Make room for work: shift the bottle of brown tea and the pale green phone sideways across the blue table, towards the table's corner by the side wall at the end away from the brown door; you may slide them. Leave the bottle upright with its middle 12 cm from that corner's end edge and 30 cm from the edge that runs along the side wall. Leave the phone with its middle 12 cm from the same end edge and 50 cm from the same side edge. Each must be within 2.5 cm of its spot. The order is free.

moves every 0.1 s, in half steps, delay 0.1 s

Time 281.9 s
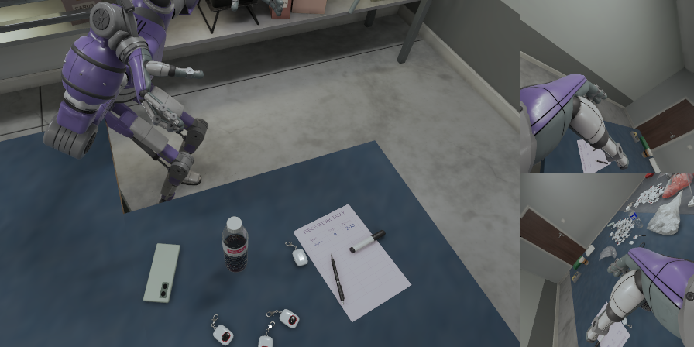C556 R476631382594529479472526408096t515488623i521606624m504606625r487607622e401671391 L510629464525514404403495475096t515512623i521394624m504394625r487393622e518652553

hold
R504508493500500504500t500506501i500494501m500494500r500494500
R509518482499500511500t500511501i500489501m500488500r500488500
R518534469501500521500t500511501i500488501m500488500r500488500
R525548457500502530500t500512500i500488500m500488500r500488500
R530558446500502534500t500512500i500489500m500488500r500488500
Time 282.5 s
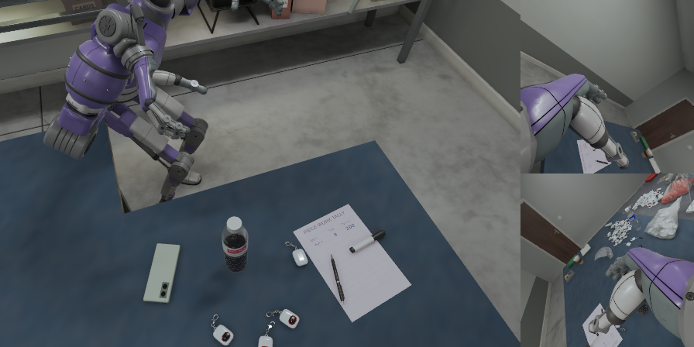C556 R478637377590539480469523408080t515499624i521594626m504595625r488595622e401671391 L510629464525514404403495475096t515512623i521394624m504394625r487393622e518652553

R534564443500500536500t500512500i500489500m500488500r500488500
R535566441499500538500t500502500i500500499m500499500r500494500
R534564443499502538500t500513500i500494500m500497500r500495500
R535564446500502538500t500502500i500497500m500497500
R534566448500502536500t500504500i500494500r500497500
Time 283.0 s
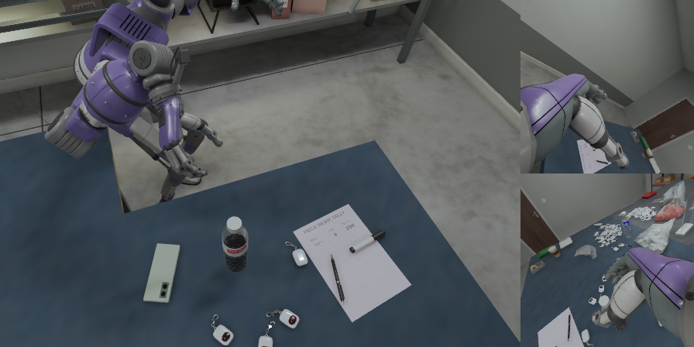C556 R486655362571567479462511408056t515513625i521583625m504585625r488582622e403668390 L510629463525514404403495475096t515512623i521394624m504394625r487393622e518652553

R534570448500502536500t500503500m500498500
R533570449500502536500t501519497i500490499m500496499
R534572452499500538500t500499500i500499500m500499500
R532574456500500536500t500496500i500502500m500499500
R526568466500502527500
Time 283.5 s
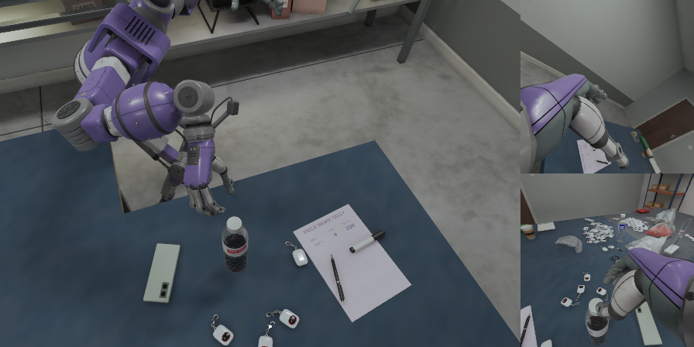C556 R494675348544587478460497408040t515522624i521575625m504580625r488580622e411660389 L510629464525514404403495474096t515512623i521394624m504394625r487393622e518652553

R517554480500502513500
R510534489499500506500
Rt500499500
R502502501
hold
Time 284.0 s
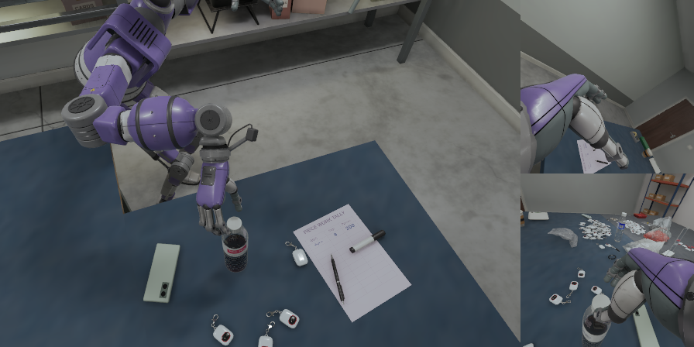C556 R497685344534591478460493409050t515515624i521580625m504580625r488580622e417657389 L510629463525514404403495475096t515512623i521394624m504394625r487393622e518652553

R500500500t500501500
R500506500t500503500i500499500m500499500r500499500
R502514501t500508499i500496500m500498500
R504524502501500498500t500503500i500498500m500499500
R504530502t500499500i500500501
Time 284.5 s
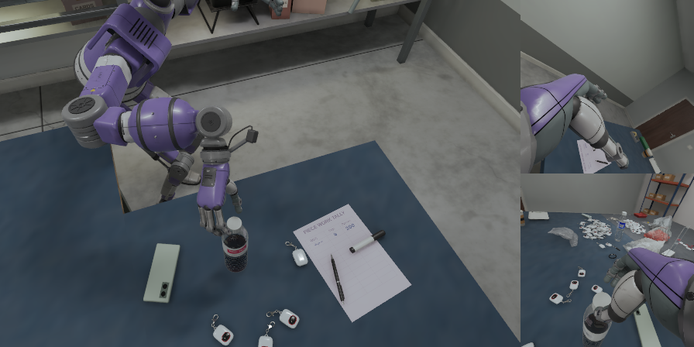C556 R498687344534591478460493409044t515519624i521578625m504579625r488579622e417657389 L510629464525514404403495475096t515512623i521394624m504394625r487393622e518652553

R504530502t500501500i500496500m500495500r500495500
R504524502
R502516501r500495500
Rt500505500i500497500m500499500
R500502500t500500501i500499500m500499500
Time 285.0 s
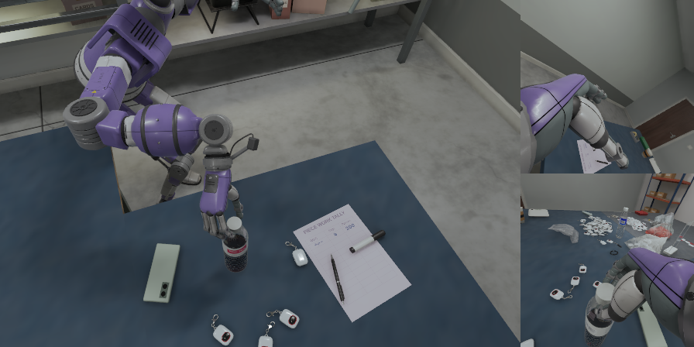C556 R498693344535591478460493409038t515520624i521573625m504574625r488574622e417659389 L510629463525514404403495475096t515512623i521394624m504394625r487393622e518652553

Rt500504500i500497500m500498500r500494500
Rt500501500r500497500
Rt500505500i500496500m500495500r500495500
Ri500496500m500495500r500495500
Rt500504500i500501500m500495500r500495500
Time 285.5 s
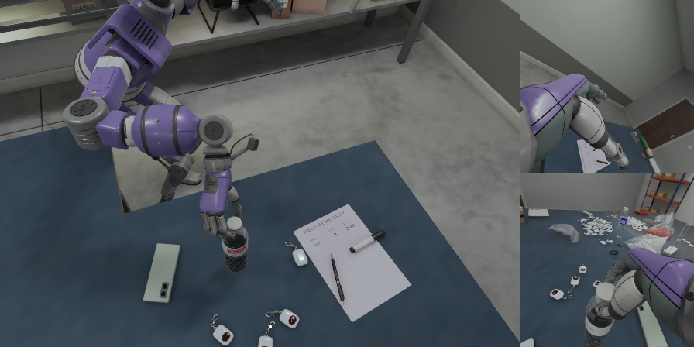C556 R498693344535591478460493409031t515524624i521570625m504570625r488569622e417659389 L510629463525514404403495475096t515512623i521394624m504394625r487393622e518652553

Rt500504499i500498500m500499500
Rt501513497i500493499m500498499
Rt501520494i500488497m500495498
R500496500t501515496i500491498m500495498
R500484500t501516496i499489497m500494498r500498500
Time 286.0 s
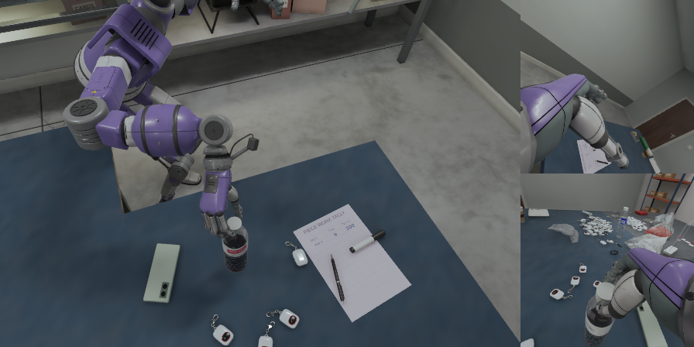C556 R499693344535591478460493409028t515527624i522569625m504570625r488565622e417659389 L510629463525514404403495475096t515512623i521394624m504394625r487393622e518652553

R500470500
R502460501t502518495i499488497m500493498
R499460502t503521494i499487497m501492498
R499474502t503522493i500486496
R500490500t503523493
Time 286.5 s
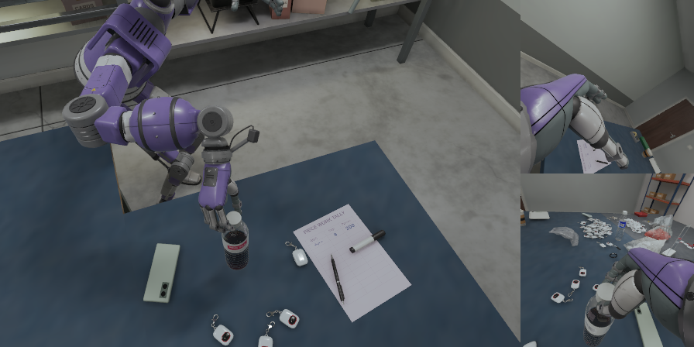C556 R499686344535591478460494409027t515527624i521569625m504569626r488563622e418657389 L510629463525514404403495475096t515512623i521394624m504394625r487393622e518652553

Rm500492497
Ri499486496
hold
hold
hold
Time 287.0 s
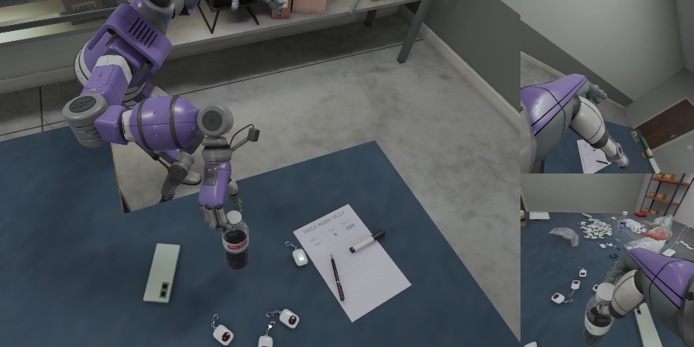C556 R499686344535591478460493409027t514527624i522569625m503569625r488563622e418656389 L510629463525514404403495475096t515512623i521394624m504394625r487393622e518652553

hold
hold
hold
hold
hold
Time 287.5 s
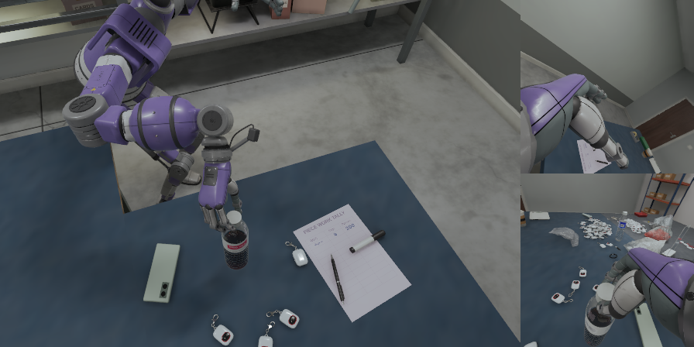C556 R499686344535591478460494409027t514527624i521569625m503569625r488563622e418656389 L510629463525514404403495475096t515512623i521394624m504394625r487393622e518652553

hold
R510498512500496500500e503506499
R521498524500492500500
R537498542500486500500
R552496556500478500500t504523493
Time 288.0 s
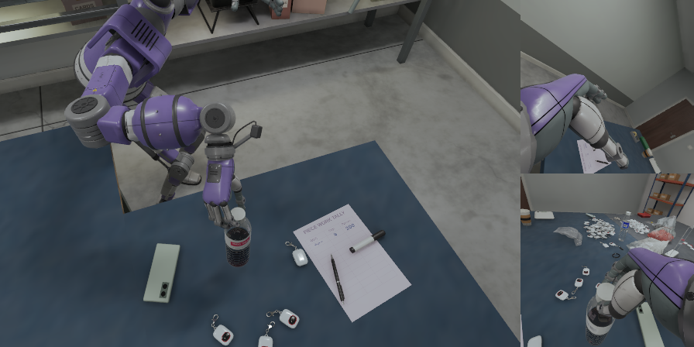C556 R502686348536591480464494407027t514527624i521568625m503569625r488563622e419657389 L510629463525514404403495475096t515512623i521394624m504394625r487393622e518652553

R563496566500474500500
R569496572500472500500
R575496577500470500500
R573498576500470500500
R575498577501470498500
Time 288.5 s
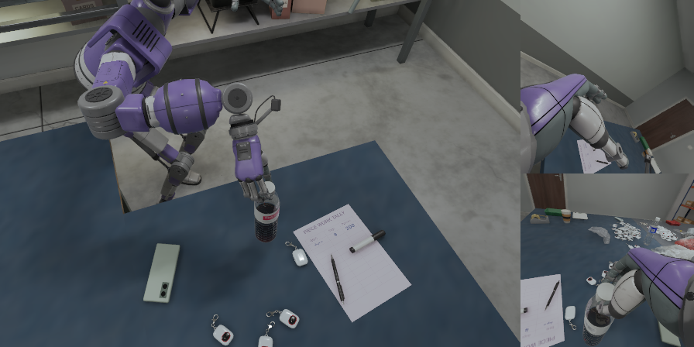C556 R520686367539591489488493401027t515527624i521569625m503569625r488563622e427651391 L510629463525514404403495474096t515512623i521394624m504394625r487393622e518652553

R571496575501472498500
R573494576500472500500e553484516
R573496576500470500500
R573498576501470498500
R573496576501470498500
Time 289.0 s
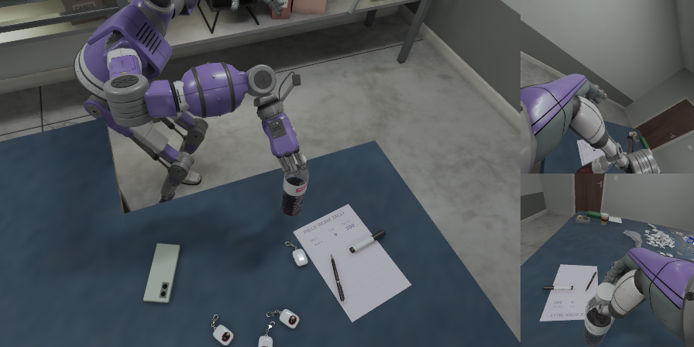C556 R540686387541591500515493401027t515527624i521569625m503569625r488563622e441646395 L510629463525514404403495474096t515512623i521394624m504394625r487393622e518652553

R575498577501472498500
R571504573498476499500
R558516562498482499500
R541526543501490498500
R521530524501496498500
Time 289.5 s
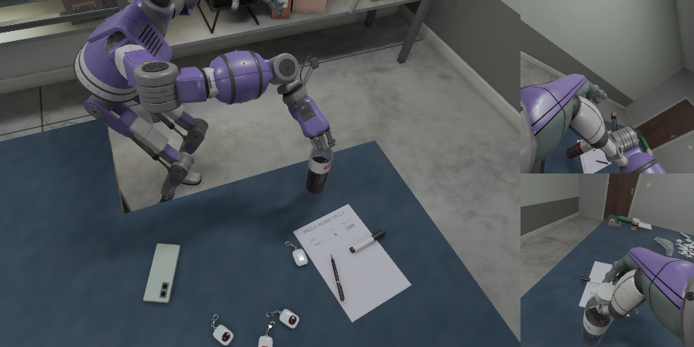C556 R558688406540591509536493407027t515527624i521569625m503569625r488563622e456643402 L511629464525514404403495474096t515512623i521394624m504394625r487393622e518652553

R509524509
R501512503
hold
hold
hold
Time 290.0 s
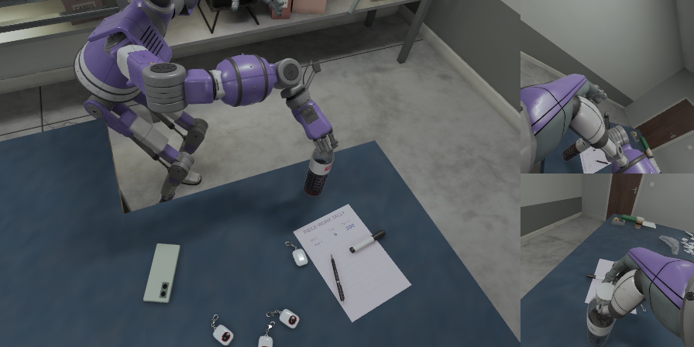C556 R560693409541591509536493407027t515527624i521569625m503569625r488563622e460644404 L510629463525514404403495475096t515512623i521394624m504394625r487393622e518652553

hold
hold
hold
R500500500
R500504500t502517495i499489497m501494498
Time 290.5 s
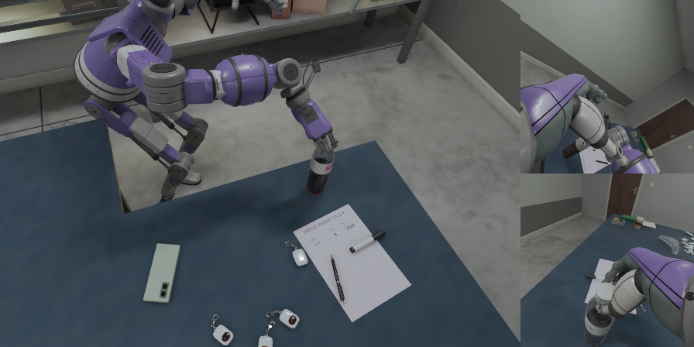C556 R560693408541591509536493407027t515527624i521569625m503569625r488563622e459644404 L510629463525514404403495475096t515512623i521394624m504394625r487393622e518652553

Rt501506499i499496500m500498500
Rt500499500i500501500m500501500r500501500
Rt500499500i500501500m500501500r500502500
Rt500498500i500502500m500502500r500503500
Rt500498500i500502500m500502500r500503500
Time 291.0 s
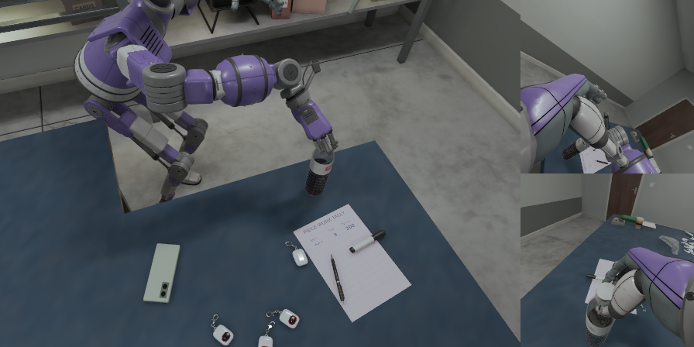C556 R560693408541591509536493407031t515525624i521571626m503570625r488564622e460644404 L510629463525514404403495475096t515512623i521394624m504394625r487393622e518652553

Rt500493500i500505500m500506500r500507500
R500502500i500506500m500507500r500511500
Ri500504500r500509500
Rt500498500i500501500m501501500
R500498500t500498500i500501500m501500500r500503500
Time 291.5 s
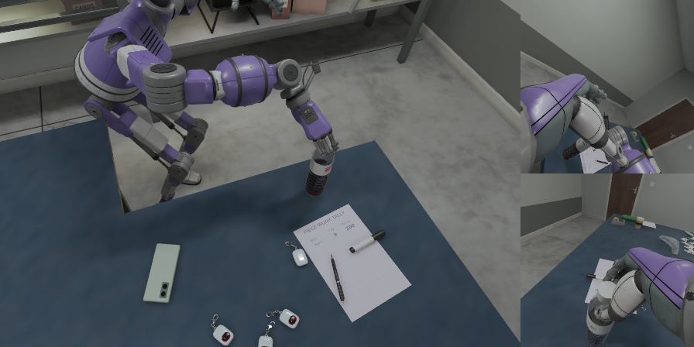C556 R560693408541591509536493407044t515518624i521577626m503578626r488576622e460644404 L510629463525514404403495475096t515512623i521394624m504394625r487393622e518652553

R498488499t500493500i500506500m500505500r500507500
R494474499t500488500i500512500m500511500r500513500
R486454497t500484500i500515500m500515500r500516500
R477440493e477484493
R456438484e458490481
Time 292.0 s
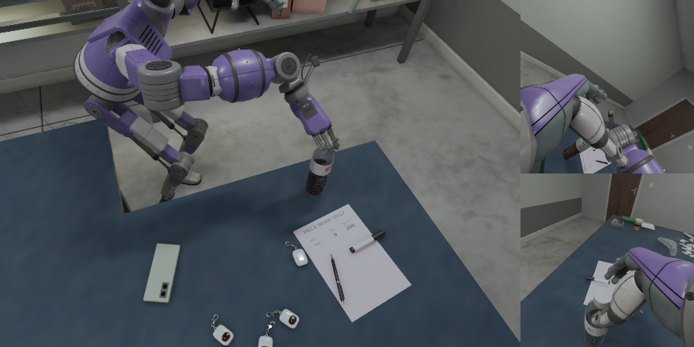C556 R558686408541591509536493407070t515505625i521590626m504589626r488590622e458642404 L510629463525514404403495475096t515512623i521394624m504394625r487393622e518652553

R441448479
R445464480
R460480486
R480492494
hold
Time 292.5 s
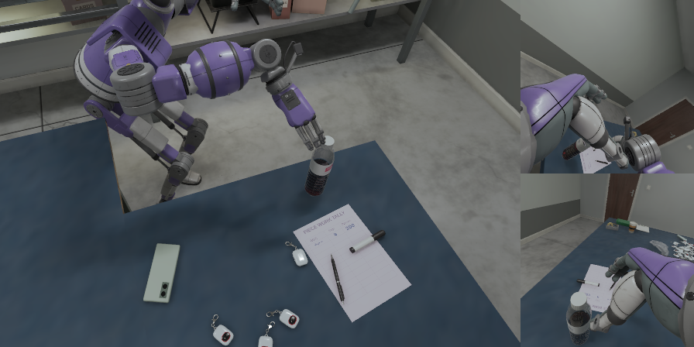C556 R546676404541591509536493407078t515500624i521593626m504593626r488594622e446641398 L510629464525514404403495475096t515512623i521394624m504394625r487393622e518652553

hold
hold
R487506491498496504500t500496500i500505500m500505500r500504500
R471514478495492506500
R449524464489486508500m500504500
R434532454486480509500
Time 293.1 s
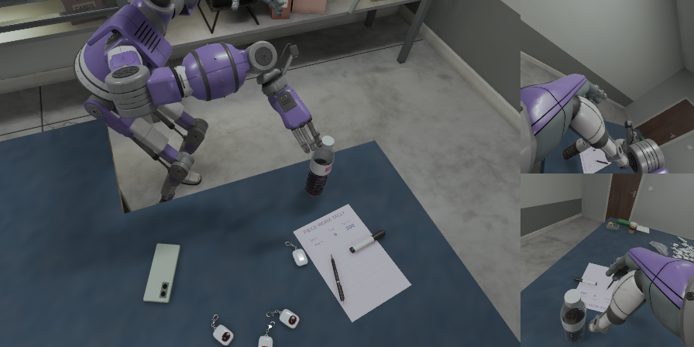C556 R543677402538592509539492408084t515497624i521597626m504596626r488597622e442642397 L510629464525514404403495475096t515512623i521394624m504394625r487393622e518652553

R426534448486478511500
R422536446485478512500
R423538449485478512500
R421540448484478514500
R419538447484478514500
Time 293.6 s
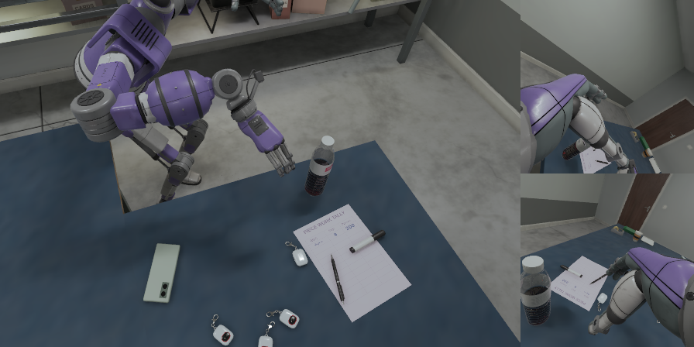C556 R523687388528596502557485419087t515496624i521598626m504598626r488598622e421654390 L510629464525514404403495475096t515512623i521394624m504394625r487393622e518652553

R422538446485478512500
R422538446485478512500
R420538445484478514500
R421536448484478514500e435562521
R423538449485478512500e437556526
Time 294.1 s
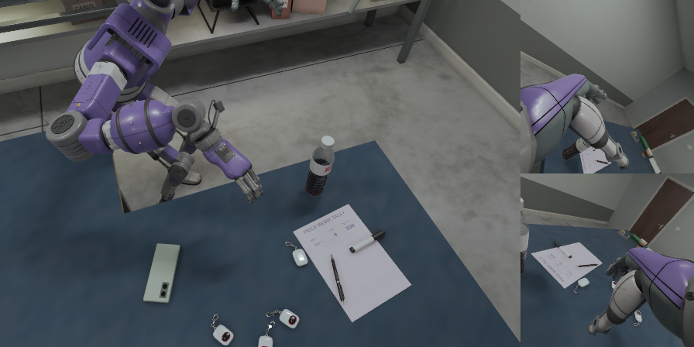C556 R501697373518598492574482436087t515496624i521598626m504598626r488598622e401674391 L510629463525514404403495475096t515512623i521394624m504394625r487393622e518652553

R419540447484478514500e440554530
R419540447484476514500e445550532
R421540448485476512500e452538532
R421540448485478512500
R423544449482478513500
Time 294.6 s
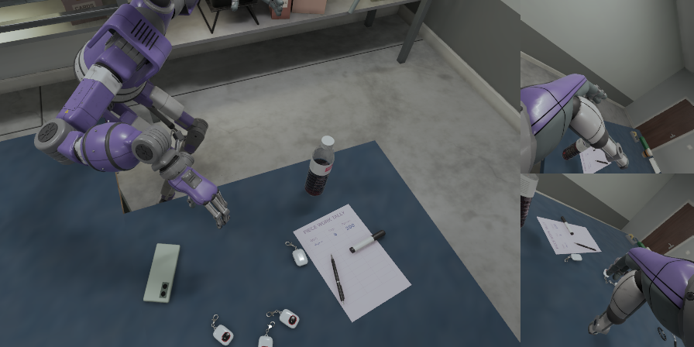C556 R479707359510598481588483456087t515496624i521598626m504598626r488598622e385687399 L510629463525514404403495475096t515512623i521394624m504394625r487393622e518652553

R426548451482478513500
R426554451484478514500
R429558454485478512500
R434568457485478512500
R442576461485478512500
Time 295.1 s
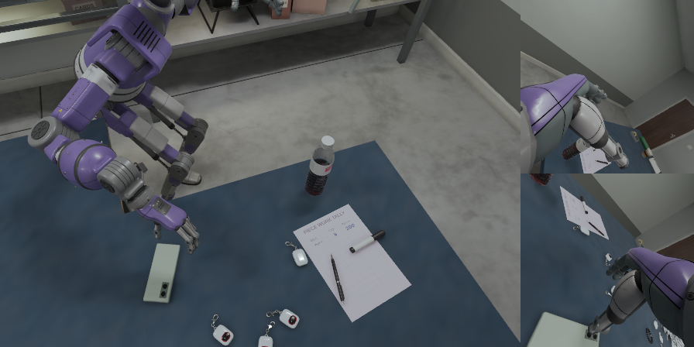C556 R459721345504595468596488476087t515496624i521598626m504598626r488598622e376694407 L510629463525514404403495475096t515512623i521394624m504394625r487393622e518652553

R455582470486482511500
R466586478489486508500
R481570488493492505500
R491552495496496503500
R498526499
